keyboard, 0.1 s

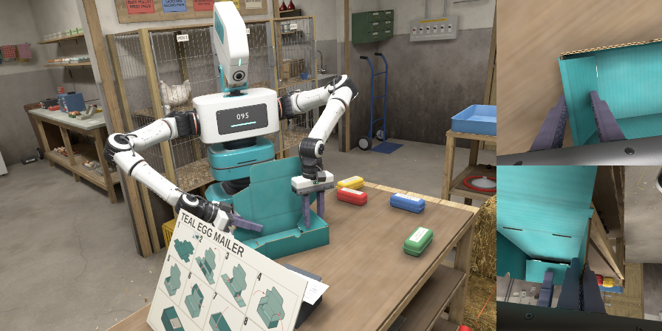R -31 616 1073, 81 52 26, -30 0 95, 2. L 157 608 1061, -1 100 -1, -95 -2 -31, 36. Base. Camera 671, -4 34 94, 99 10 0

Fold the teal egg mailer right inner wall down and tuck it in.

R> x2 L> d1 f7 x1
